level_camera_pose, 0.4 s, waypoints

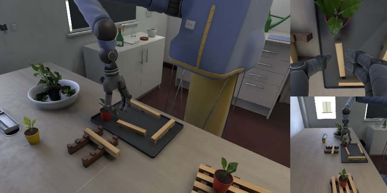R -99 523 757, 16 98 -8, 63 -4 77, 28, tips 0 -26 176, 15 25 178, -15 25 178. Camera 626, 2 51 86, 100 -4 0
R475631439516598492563496577028t500500500i500500500m500500500

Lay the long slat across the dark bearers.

R495634476503600502563496578028
